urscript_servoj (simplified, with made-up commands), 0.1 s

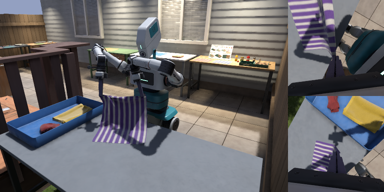R joints 143 45 -122 116 -62 73 113, 418 -177 236, 20 9 -98, -77 -60 -21, 2. L joints 119 17 -85 117 -49 98 49, 236 64 236, -14 19 -97, -79 -61 -1, 2. Torso joints 307. Base. Camera 1239 898 739, -72 -59 -37, -63 78 -1
right: servoj([2.4918, 0.7817, -2.1306, 2.0288, -1.0815, 1.2785, 1.9711])
right: rq_move(250)
left: servoj([2.0829, 0.3011, -1.4811, 2.0460, -0.8523, 1.7138, 0.8584])
left: rq_move(250)
set_torso([0.307])
set_base([0.000, 0.000, 0.0000])

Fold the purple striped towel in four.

right: servoj([2.4109, 0.6504, -2.1258, 1.8908, -1.0231, 1.3145, 1.9646])
right: rq_move(254)
left: servoj([2.0433, 0.4581, -1.4682, 2.1514, -0.9516, 1.6789, 0.7796])
left: rq_move(253)
set_base([0.000, 0.000, 0.0002])
